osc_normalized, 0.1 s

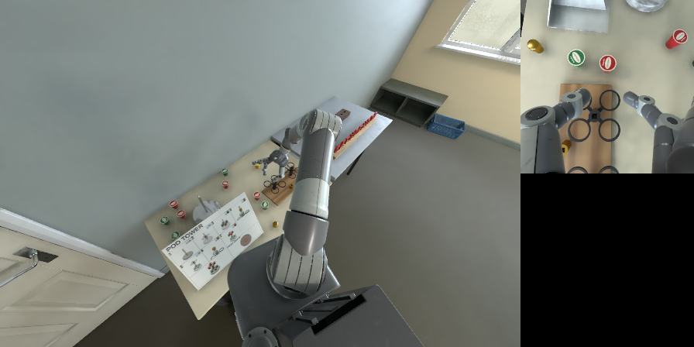R 575 -194 978, -14 53 -84, 95 31 4, 49, tips 0 -37 176, 30 125 157, 0 35 178, -30 125 157. Base. Camera 9 125 1818, 57 -26 -78, -41 -91 0

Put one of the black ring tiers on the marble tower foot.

[-0.020, -0.093, -0.062, 0.000, 0.000, 0.000, 0.34, 0.000, 0.000, 0.000, 0.000, 0.000, 0.000, 0.000, 0.000, 0.000, 0.000, 0.000, 0.000, 0.000, 0.000, 0.000]
